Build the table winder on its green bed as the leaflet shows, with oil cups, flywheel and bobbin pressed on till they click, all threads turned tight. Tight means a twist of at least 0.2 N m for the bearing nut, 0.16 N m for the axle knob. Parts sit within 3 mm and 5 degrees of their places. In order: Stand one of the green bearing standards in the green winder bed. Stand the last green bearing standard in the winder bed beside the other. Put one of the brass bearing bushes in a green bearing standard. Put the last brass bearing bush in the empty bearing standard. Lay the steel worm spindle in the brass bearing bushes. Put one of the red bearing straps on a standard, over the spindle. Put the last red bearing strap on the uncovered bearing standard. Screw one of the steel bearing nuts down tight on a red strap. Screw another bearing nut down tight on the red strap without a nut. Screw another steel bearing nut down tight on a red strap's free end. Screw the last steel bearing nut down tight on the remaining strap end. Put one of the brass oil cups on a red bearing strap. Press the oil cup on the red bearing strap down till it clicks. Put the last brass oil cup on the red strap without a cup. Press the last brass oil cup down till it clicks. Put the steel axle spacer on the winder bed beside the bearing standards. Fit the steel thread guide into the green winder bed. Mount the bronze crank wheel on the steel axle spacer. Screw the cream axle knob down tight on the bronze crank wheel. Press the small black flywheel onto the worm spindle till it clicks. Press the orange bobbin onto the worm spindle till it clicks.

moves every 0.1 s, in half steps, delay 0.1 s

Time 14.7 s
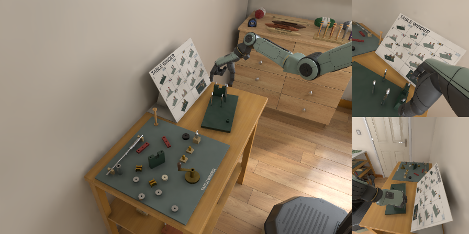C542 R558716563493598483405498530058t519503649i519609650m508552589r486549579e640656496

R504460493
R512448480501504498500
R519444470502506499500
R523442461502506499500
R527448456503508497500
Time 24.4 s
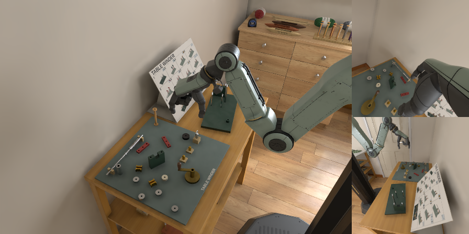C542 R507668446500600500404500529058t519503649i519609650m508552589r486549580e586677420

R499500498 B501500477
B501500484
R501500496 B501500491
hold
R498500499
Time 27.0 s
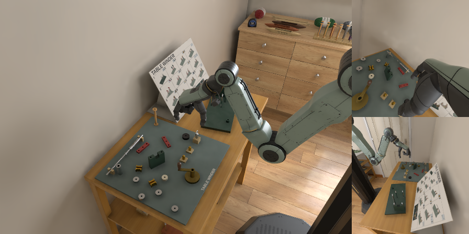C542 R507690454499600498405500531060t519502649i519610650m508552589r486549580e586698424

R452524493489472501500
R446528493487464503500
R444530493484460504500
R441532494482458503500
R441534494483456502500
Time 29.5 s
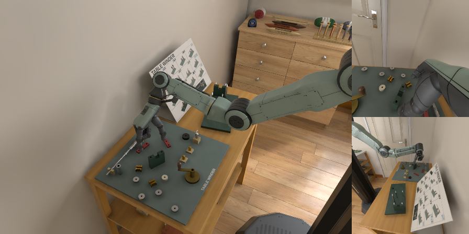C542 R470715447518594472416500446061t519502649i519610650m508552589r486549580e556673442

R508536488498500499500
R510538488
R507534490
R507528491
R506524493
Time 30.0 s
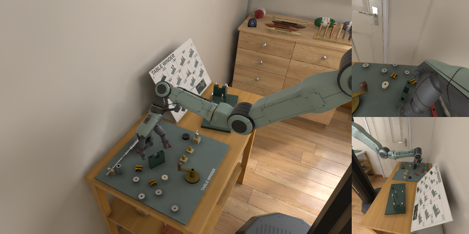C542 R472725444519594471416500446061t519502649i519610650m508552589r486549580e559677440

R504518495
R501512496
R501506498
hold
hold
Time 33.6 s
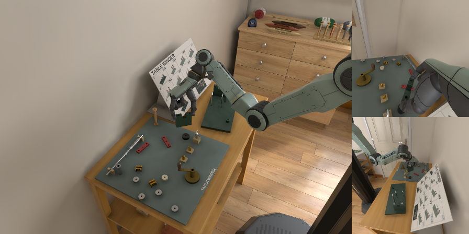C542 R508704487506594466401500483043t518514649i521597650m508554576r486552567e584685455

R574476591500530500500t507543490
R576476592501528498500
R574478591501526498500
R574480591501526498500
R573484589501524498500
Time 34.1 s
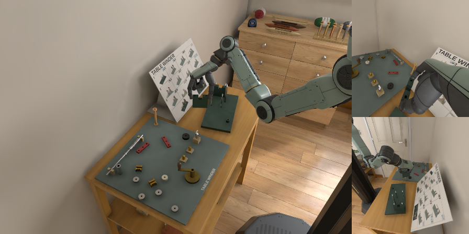C542 R528699513496594465401500511043t520513649i521597650m508554576r486552567e595682465

R568486583502522501500
R559488572502518501500
R553492564501514498500
R543498553501510498500
R536506543502506499500
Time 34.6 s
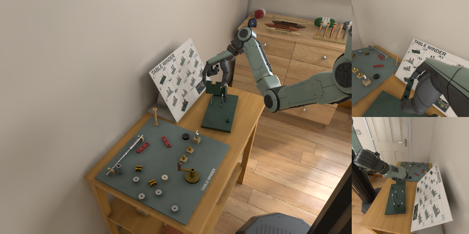C542 R544697532490594466404500527043t521513649i521597650m508554576r486552567e602678472

R523512529
R512516516
R505510505
hold
hold
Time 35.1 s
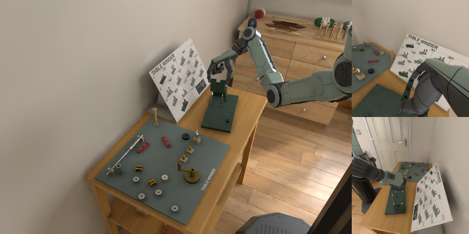C542 R550701540490594467404500530043t521513649i521597650m508554576r486552567e605676475

hold
hold
R501496498
R501494496
hold
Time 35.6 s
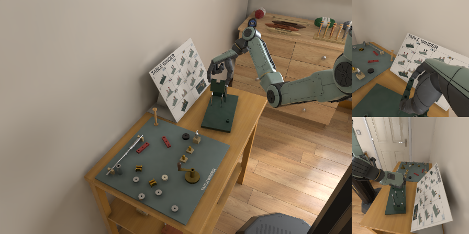C542 R550700540490594467404500530043t521513649i521597650m508554576r486552567e605676475

hold
hold
R502500501
R502504501
R502506501502502501500
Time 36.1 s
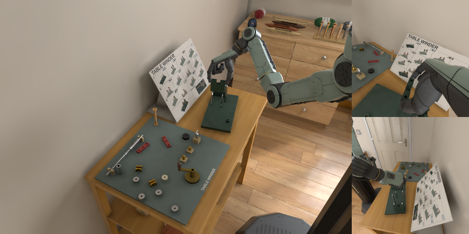C542 R550701539490594467404500530043t521513649i521597650m508554576r486552567e605677475

R502506501
R502504499
R502504501
R500504500
R500506500
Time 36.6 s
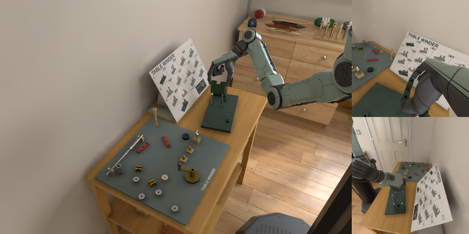C542 R550703539490594468405500530043t521513649i521597650m508554576r486552567e606678474

R501506498
R501504498
R500500500
hold
hold
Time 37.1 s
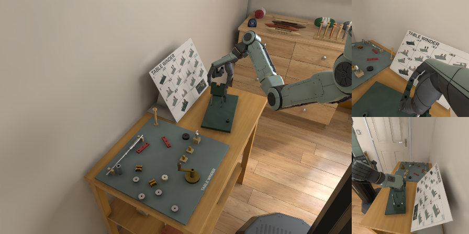C542 R550705539490594468405500530043t521513649i521597650m508554576r486552567e606678473

R502498499
R502508499
R500518500
R500530500
R501538498
R501540498
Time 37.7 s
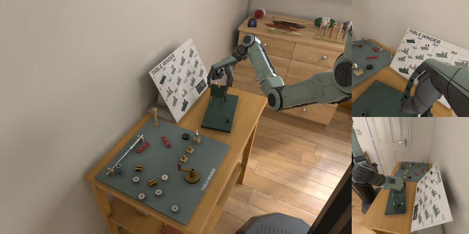C542 R550710540490594468405500530043t521513649i521597650m508554576r486552567e606679472

R500540500
R500536500502500501500
R501532498
R501526498
R502520499
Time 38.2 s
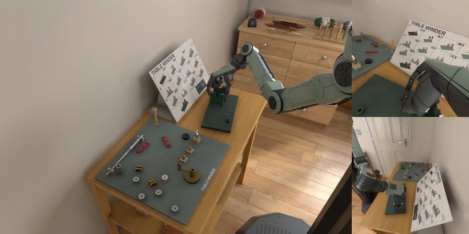C542 R550722539490594468405500530043t521513649i521597650m508554576r486552567e606681470

R501514498
R501510498
hold
hold
R501500498t504533494i502469494
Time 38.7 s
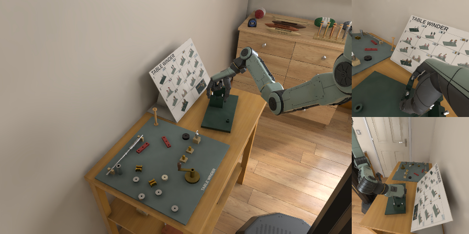C542 R551726539490594468405500530043t520514649i521597650m508554576r486552567e606682470

R501498498t501511499i500489499
Rt500499500i501500500
Ri501500500
Rt500499500i501500500
R500496500
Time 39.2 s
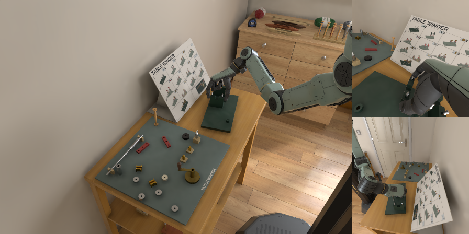C542 R550726539490594468405500530047t520511649i520600650m508554576r486552567e606682469

R500486500t501498500i501502500
R500474500t500493499i500506500m500499504r500498503
R502462501t500491500i499511500m500498508r500497507
R502452501m500498509r500497508
R500454500t499498500i499503500m500500507r500499507
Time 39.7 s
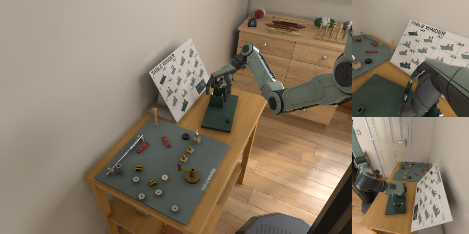C542 R551719539490594469405500530058t520503649i520609650m508552582r486549572e606681470

R500464500i499498500m500500505r500500505
R500480500m500500504r500500504
R500492500t500501500
R499500498
hold
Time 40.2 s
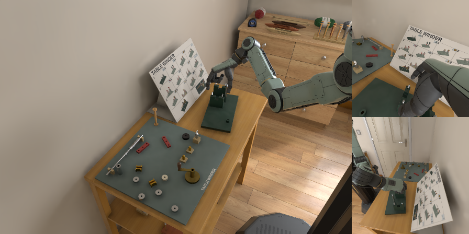C542 R551713539490594469405500530058t519503648i519609650m508552589r486548580e606680471

hold
hold
hold
R499500502
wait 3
Ri501501500m500500501
Rt500496501i503505501m499502514
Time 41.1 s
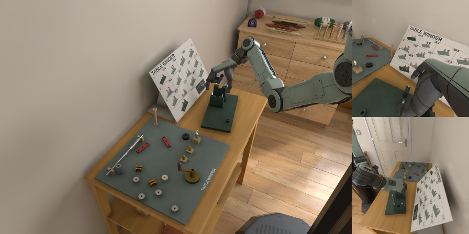C542 R550713539490594468405500530058t519503648i519609650m508552590r486548580e606680471

Rt500490500i507511500m498513537
Rt500487499i507513499m499546553
Rt500489499i508510499m501562543
Rt500493499i505505499m502550518
Rm502530502
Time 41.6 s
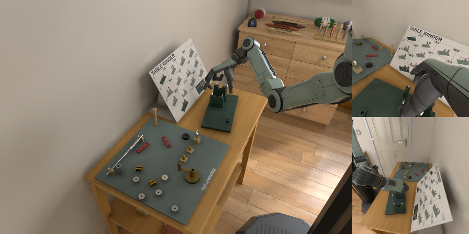C542 R550713539490594468405500530111t519488648i530624650m507612650r486548580e606680471

Rm501514500
Rm500507500
R494500492500498500500t500503501i500497501m500492500
R481500478502498501500t500507502i500493501m500489500
R465500463502498499500t500510501i500490501m500489500
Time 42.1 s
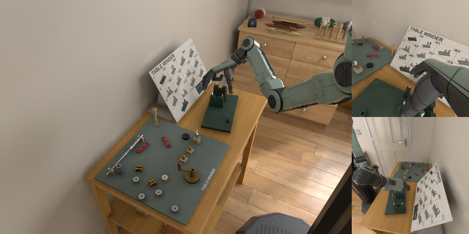C542 R549713537490594469404499529110t519490648i531621650m508617650r486548580e605681470

R450500447502498499500t500511500i500490499m500491500
R437500435504498499500t500510499i500491499m500490500
R428502424507496498500t500509500i500491500m500490500
R422502416507494498500t500509500i500490500m500490500
R418504413507494498500t500510500i500490500m500489500
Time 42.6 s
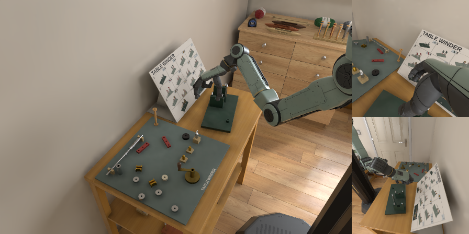C542 R531713519493596474404500526077t519507649i530604650m508601650r486548580e598689457

R416506413507494498500t500510500i500490500m500489500
R418506413509494498500t500510500i500490500m500490500
R418508413508494500500t500510500i500489500m500495500
R417510411508494500500t500509500i500495500m500497500
R415512410509494498500t500503500i500496500
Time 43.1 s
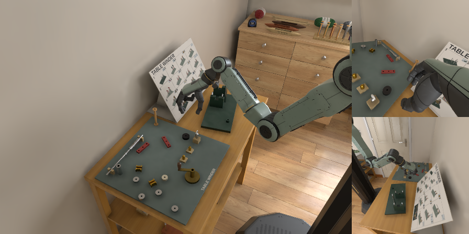C542 R507715495496598482402500521047t519522649i530588650m508589650r486548580e590694443

R416512413509494498500t500503500
R418512413510494501500t501503499i500496499m500497499r500500499
R418512413510494501500t500501500i501500500m500499500r501500500
R418514413508494500500i500501500
R418516413508494500500t500499500m500501500r500500501
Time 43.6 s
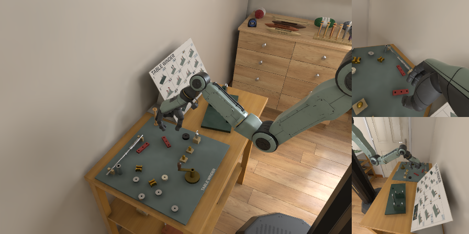C542 R484719470499600491401501515043t519525649i531587650m508587650r487548579e582694431

R420518415508494500500
R423520418508494500500
R430518424508496500500
R437516435506496502500
R447516444504496501500
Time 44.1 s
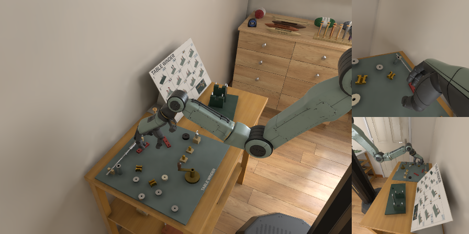C542 R464724449501600498400501510043t520525648i530587650m508587650r487548580e571691423

R455512454504498501500
R465508463
R474506474501498502500
R484504483
R494502492
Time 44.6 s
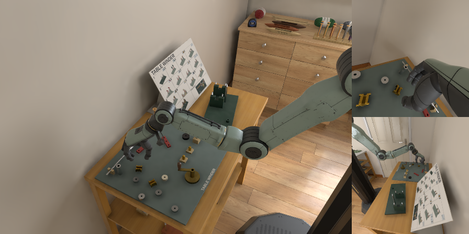C542 R455727440501600500400500508043t520525648i530587650m508587650r487548580e566689420

hold
hold
hold
hold
R498512493
R497524487
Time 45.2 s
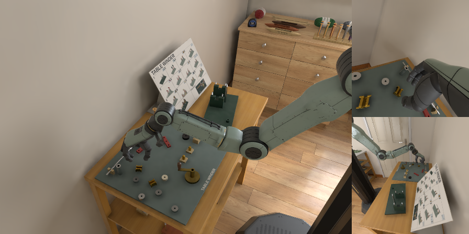C542 R454727439500600500400500508043t520525648i530587650m508587650r487548580e566689420

R498534485
R499538489
R499536496
R499528498
R500520500
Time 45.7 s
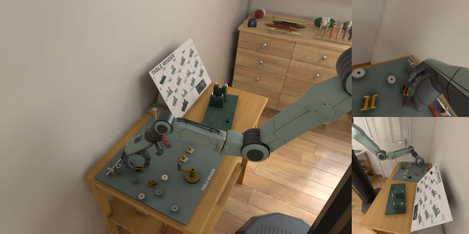C542 R454737436500600500400500508043t520525648i530587650m508587650r487548580e567690418

R501514498
R501508498
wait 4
R500500500t500503500i500497500m500497500
Rt500505500i500496500m500496500
Ri500496500m500496500
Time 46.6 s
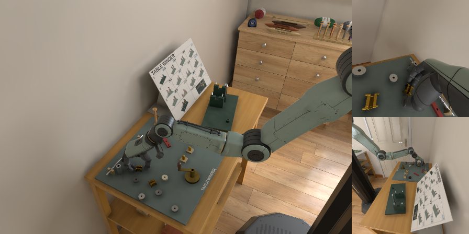C542 R454739436500600500400500508042t520525648i530586650m508586650r487548580e567690418

Rt500504500i500496500m500496500
Rt500503500i500496500m500496500
Rt500503500i500496500m500496500
Rt500503500i500496500m500496500
Rt500503500i500496500m500496500
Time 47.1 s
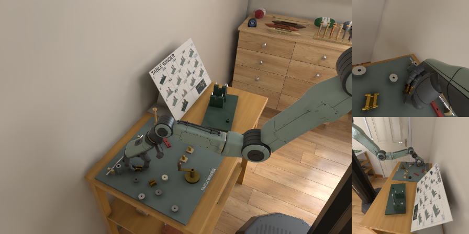C542 R454740436500600500400500508028t520532648i530579650m508579650r487548580e567690418

Rt500503500i500496500m500496500
Rt500504500i500495500m500496500
Rt499499500i500498500m501500500
Rt500506499i500498499m500498499r500500499
Rt501513497i499496498m500495498r500500496
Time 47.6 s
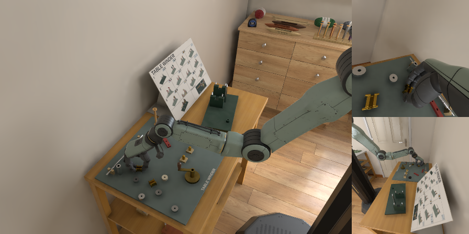C542 R454739436500600500400500508022t520534649i531575650m508575650r487548580e567690418

Rt502518495i499493498m499492497
R500492500r500500496
R502476501i499491498m499491497r500500497
R508462510500502500500r500500497
R522456527500504500500r500500497
